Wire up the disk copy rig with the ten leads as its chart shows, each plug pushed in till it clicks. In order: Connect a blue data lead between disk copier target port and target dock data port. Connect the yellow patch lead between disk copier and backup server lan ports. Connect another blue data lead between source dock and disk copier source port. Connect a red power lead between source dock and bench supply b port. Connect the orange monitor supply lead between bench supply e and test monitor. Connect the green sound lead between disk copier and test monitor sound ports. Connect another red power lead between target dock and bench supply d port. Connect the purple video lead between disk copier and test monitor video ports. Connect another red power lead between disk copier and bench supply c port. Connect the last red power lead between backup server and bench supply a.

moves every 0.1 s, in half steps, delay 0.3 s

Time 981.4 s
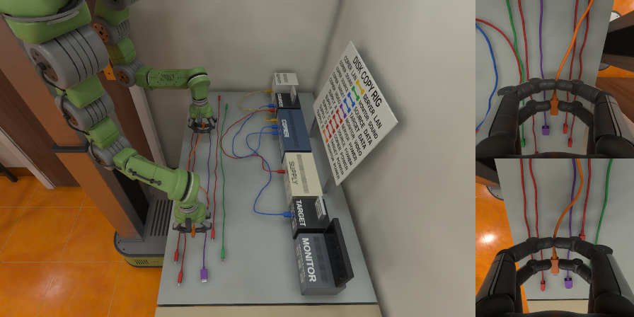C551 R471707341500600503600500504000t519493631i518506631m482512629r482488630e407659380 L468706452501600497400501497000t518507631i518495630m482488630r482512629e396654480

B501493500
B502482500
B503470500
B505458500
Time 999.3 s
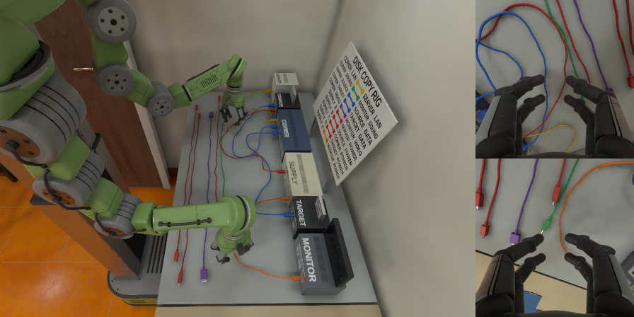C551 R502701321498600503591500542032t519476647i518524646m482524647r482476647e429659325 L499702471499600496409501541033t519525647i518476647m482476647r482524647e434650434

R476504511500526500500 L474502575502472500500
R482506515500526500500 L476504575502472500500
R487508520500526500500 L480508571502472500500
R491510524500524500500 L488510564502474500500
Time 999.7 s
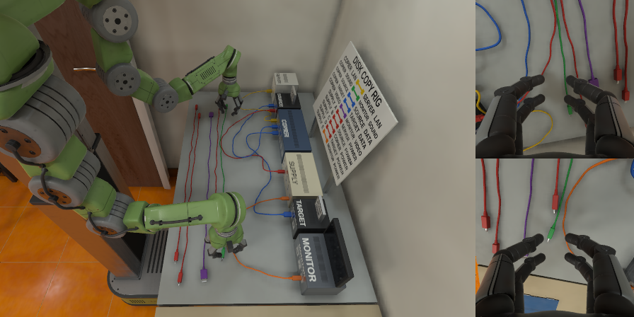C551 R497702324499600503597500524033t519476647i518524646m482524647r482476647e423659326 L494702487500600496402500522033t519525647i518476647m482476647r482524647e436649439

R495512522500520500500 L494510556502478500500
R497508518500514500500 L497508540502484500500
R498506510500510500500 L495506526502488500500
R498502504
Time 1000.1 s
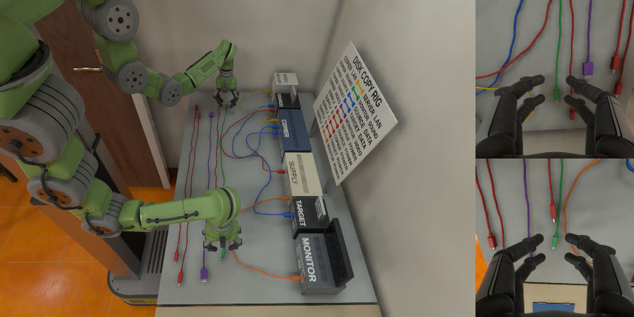C551 R496704328499600503600500507033t519476647i518524646m482524647r482476647e421660326 L491705501500600496400500503033t519525647i518476647m482476647r482524647e439648446

L498498502
hold
hold
hold
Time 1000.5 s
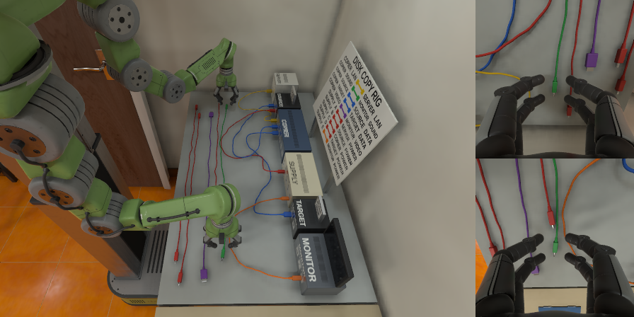C551 R495705330499600503600501502033t519476647i518524646m482524647r482476647e421660326 L491706505500600496400500498033t519525647i518476647m482476647r482524647e440648448

hold
R500500498 L498498498
R500500496 L498498496
hold
R498500498
hold
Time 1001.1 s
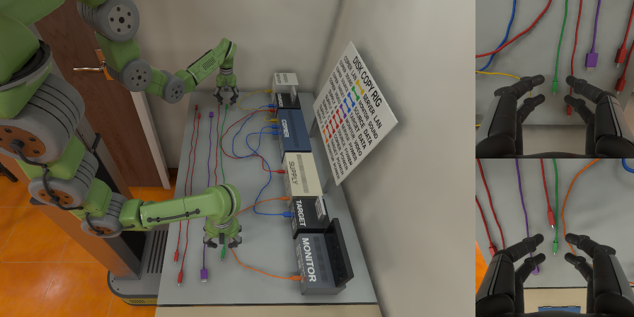C551 R496705330499600503600501503033t519476647i518524646m482524647r482476647e421660326 L491706504500600497400500498033t519525647i518476647m482476647r482524647e440648448

hold
R500512498500508498500t500501500i500499500m500498500r500502500 L498512496500504500500t500495500i500505500m500505500r500495500
R502524496500516498500t500507498i500490497m500489497r500511497 L496528494502508500500
R502532494500518498500t500502500i500498500m500497500r500503500 L496534494502508500500t500495500i500505500m500505500r500495500
R502534494500516498500t500505499i500493499m500493498r500507498 L496532494502506500500t500497499i500505498m500505498r500495498
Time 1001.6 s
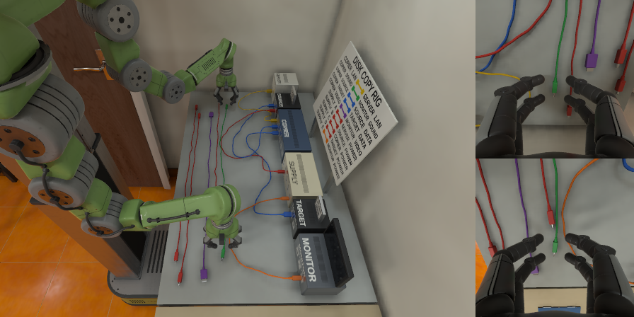C551 R496705330500600503600500502033t519476647i518524646m482524647r482476647e421660326 L491706504500600497400500498033t519525647i518476647m482476647r482524647e440648448

R500534496500510500500t500511496i500484495m500484494r500516494 L498524498t500490497i500515495m500515495r500485495
R498528498t500500501i500501501m500502501r500498501 L498522498t500498499i500503499m500503499r500497499
R498522498m500506502r500494502 L498518498t500494498i500509497m500509497r500491497
R498518498t500493503 L498516498t500504502i500493503m500493503r500507503
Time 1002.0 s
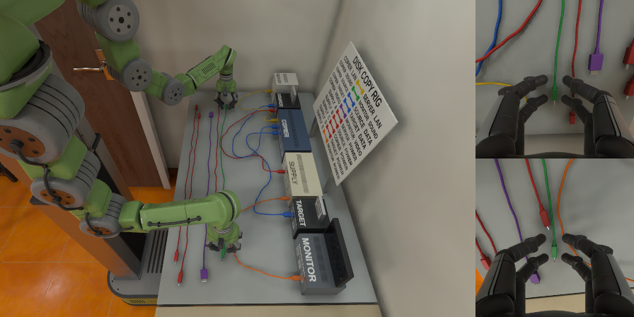C551 R497713329500600503599500490017t519483645i518516645m482515645r482485644e420660326 L490713503500600498400500504017t519517646i518484645m482484645r482516645e440650447

R498510498 L498508498
Lm500492503
Ri500503501 Lm500496501
Rt500503500i500499501m500498500r500502500 Lt500498500i500502500m500502500r500498500
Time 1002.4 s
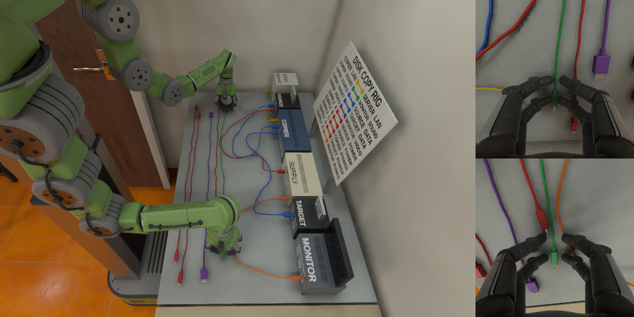C551 R497717329501600503599500489023t519480647i518519646m482520646r482480646e419660326 L490717503500600498400500503015t519516646i518485646m482485646r482515646e440650447

R498502498t500505500i500496501m500496500r500504500 Lt500495500i500505500m500505500r500495500
Rt500505500m500495500
Rt500505500i500495500m500495500r500504500 Lt500495500i500505500m500505500r500495500
R496504500t500505500i500494500m500495500r500504500 Lt500495500i500505500m500505500r500495500
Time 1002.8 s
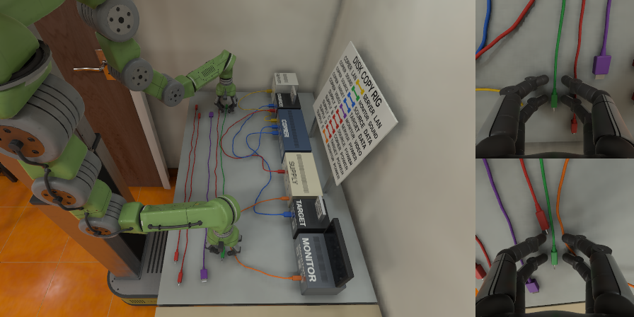C551 R497717329501600503599500489021t519482647i518518646m482519646r482481646e419660326 L490717503500600498400500503015t519515646i518484646m482484647r482516647e439651447

Rt500505500m500495500r500504500 Lt500495500i500505500m500505500r500495500
Rt500505500i500499500m500495500r500504500 Lt500495500i500505500m500501500r500500499
Rt500505500m500495500r500505500 Lt500495500i500505500m500500499r500500499
Rt500505500m500499500r500505500 Lt500495500i500505500m500500499
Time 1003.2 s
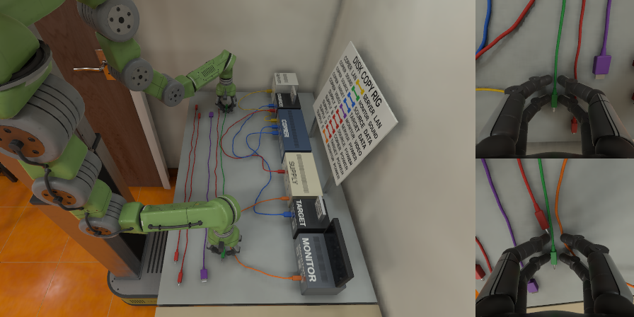C551 R497717329501600503599499489013t519487647i518517647m482514646r482485646e419660326 L490717503500600498400500503004t519510646i518489647m482488647r482512647e439651447

Rt500506500m500500499r500499500 Lt500495500i500506500
Rt500506500 L500500500t500494499i500507499
Rt500506500m500499500 Lt500492496i500511495m500509497r500491497
Rt500504498i500493498m500493498r500508498 Lt500478487i500530481m500529485r500472485
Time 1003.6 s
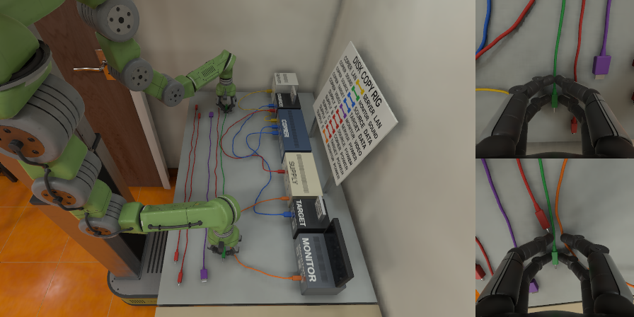C551 R497717329501600503599499489008t519493647i518517647m482513647r482488647e419660326 L490717503500600498400500503000t519506648i518493648m482487647r482513647e439651447

Rt500514492i500476490m500477490r500524489 Lt500467476i500544464m500543470r500458470
Rt500525483i500460477m500462476r500540476 Lt500465473i500547458m500546464r500455464
Rt500530476i500454466m500453463r500547463 Lt500466474r500455465
hold
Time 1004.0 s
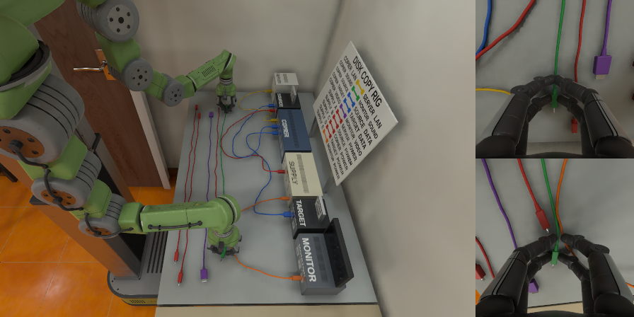C551 R497717329501600503599499489000t519500646i518514646m482511647r482489646e419660326 L491717503500600498400500503000t519503647i518495647m482490646r482510646e440651447

Rt500527478 Lr500456466
R496502498
hold
hold
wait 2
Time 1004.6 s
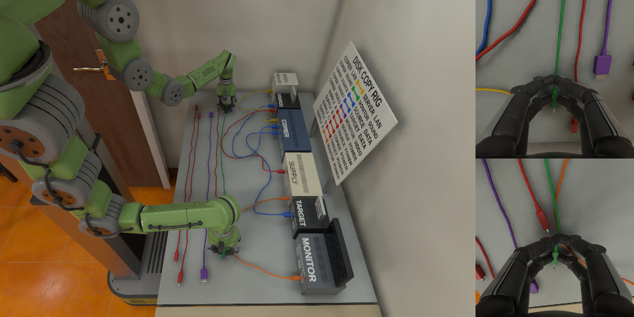C551 R497717329501600503599499489000t519502644i518512645m482511646r482491646e419660326 L491717503500600498400500503000t519503646i518494647m482490646r482510645e440651447

hold
L498498498
R496496498 L498492498
R496488500 L498484498
R498476502 L498476496
R500470506 L498470492
R502468510 L498468486
R502470514 L498468484
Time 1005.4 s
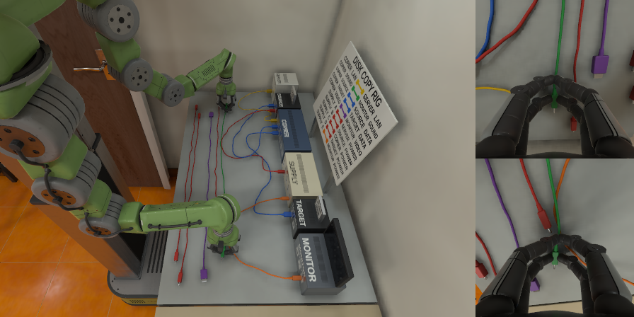C551 R496715329501600503599500489000t519502644i518511645m482510646r482491646e419660326 L490714503500600498400500503000t519503646i518494647m482490646r482510645e439650447

R500474514500502500500 L498472484
R500480510 L498478486
R500488506500500500500
L498496496
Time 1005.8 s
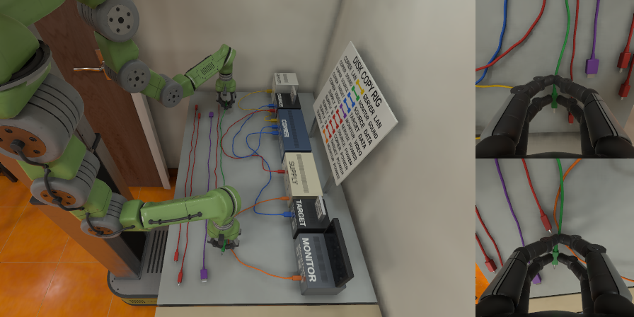C551 R497709332501600503599499489000t519502644i518511645m482510646r482491646e421660326 L490708500500600498400500504000t519503646i518494647m482490646r482510645e438650445

hold
R498500498
hold
hold
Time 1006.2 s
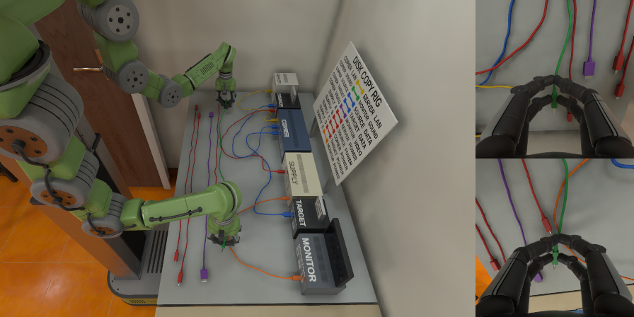C551 R497707333501600503599500489000t519502644i518511645m482510646r482490646e421660326 L490707499500600498400500503000t519503646i518494647m482490646r482510645e438650444

hold
hold
R498500498
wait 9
R504496496500492500500 L504496488500508500500
R510494492500482500500 L513492474500516500500
R520490487500472500500 L521490461500522500500
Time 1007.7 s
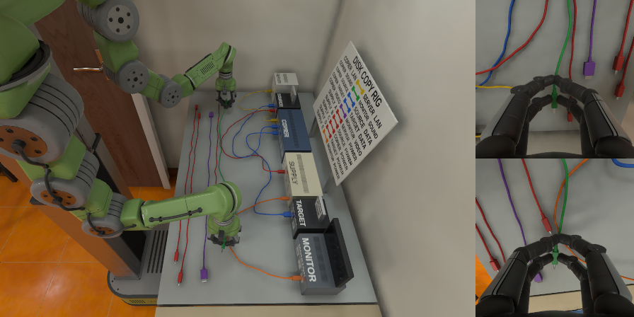C551 R497707333501600503599500489000t519503644i518512645m482510646r482491646e421660326 L490707499500600498400500503000t519503646i518494647m482490646r482510645e438650444

R526488485500464500500 L525488451500528500500
R528486485498462500500 L530488443498532500500
R526486485498460500500 L532488441498534500500
R529486483500460500500 L530488441498536500500
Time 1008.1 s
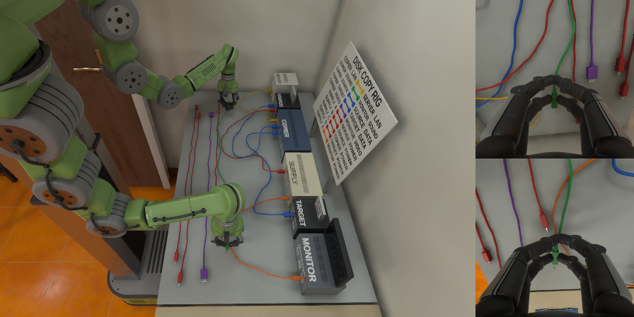C551 R501706331500600503600500508000t519503644i518512645m482510646r482491646e426660326 L494705492499600498402500519000t519503646i518494647m482490646r482510645e438650441

R529488483500460500500 L530488443498536500500
R528492485498460500500 L530492443498534500500
R526494485498460500500 L530496441498534500500
R528496485500462498500 L530498441500534500500
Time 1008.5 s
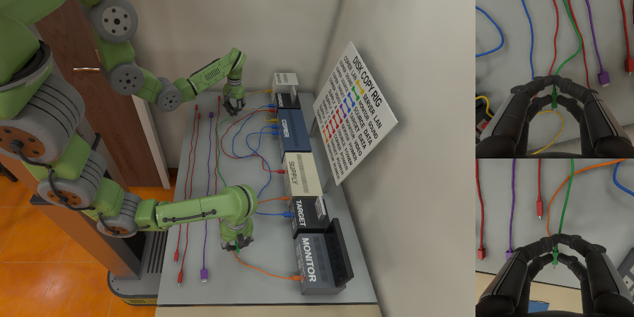C551 R507703327499600502593500536000t519503644i518512645m482510646r482491646e433659326 L501703480498600498410499543000t519503646i518494647m482490646r482510645e439649438

R528498485500462498500 L532498443500534498500
R526500485500460498500 L532498443498534498500
R527500483500460500500 L532500443498534500500
R527500483500460500500 L530500443498534500500
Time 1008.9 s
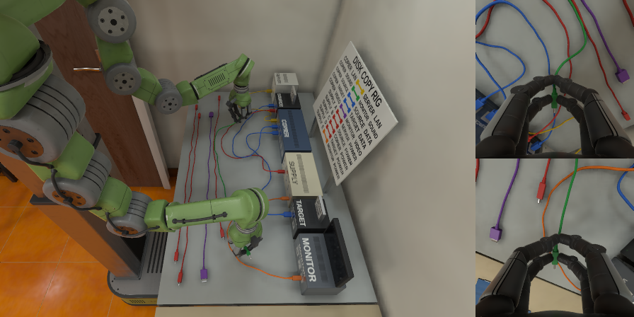C551 R513703324499600501579500561000t519503644i518512645m482510646r482491646e439657325 L508703468498600498423499564000t519503646i518494647m482490646r482510645e441649435

R528500485500462498500 L530500441500534500500
R528500485500462498500 L530500441500534500500
R526500485498460498500 L532498443498534500500
R528500485498460498500 L532500443498534500500
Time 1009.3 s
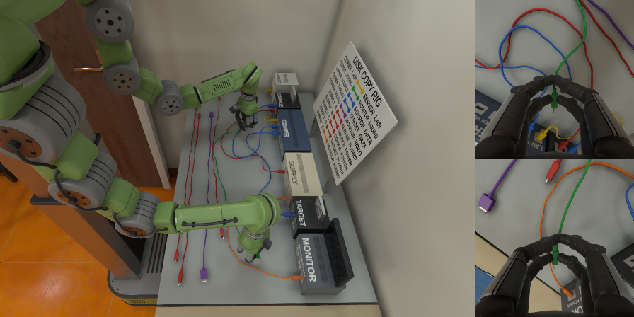C551 R520703321499600501558500581000t519503644i518512645m482510646r482491646e445656325 L515703456497600498442499581000t519503646i518494647m482490646r482510645e444648433

R528500487500460500500 L530500443498534500500
R528498487500460500500 L530500443498534498500
R526500485500460498500 L532498443498534498500
R526500485500462498500 L530500443500534500500
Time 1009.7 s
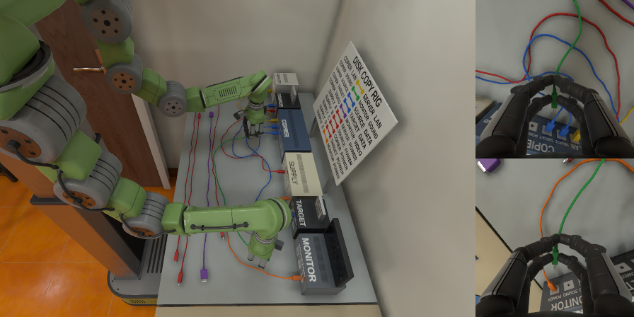C551 R526703318499600501532500595000t519503644i518512645m482510646r482491646e451654324 L522703443495600499464499593000t519503646i518494647m482490646r482510645e449647430

R528500485500462498500 L532500443500534500500
R532506487498464498500 L535510451498528500500
R536514489498468498500 L539518463498522498500
R536522495500480500500 L535522481500512498500
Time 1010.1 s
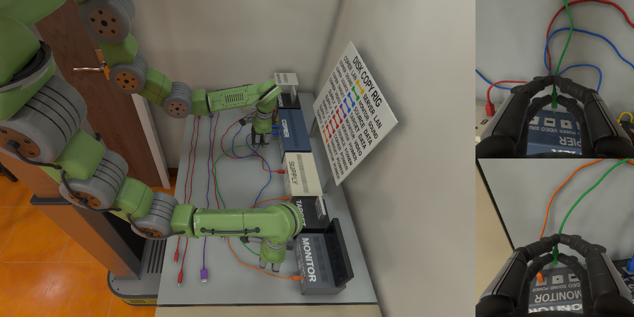C551 R532704315499600500504500600000t519503644i518512645m482510646r482491646e456652322 L529704431495600500488499599000t519503646i518494647m482490646r482510645e454645427

R532524499 L526520495
R518514501 L514512500
hold
hold
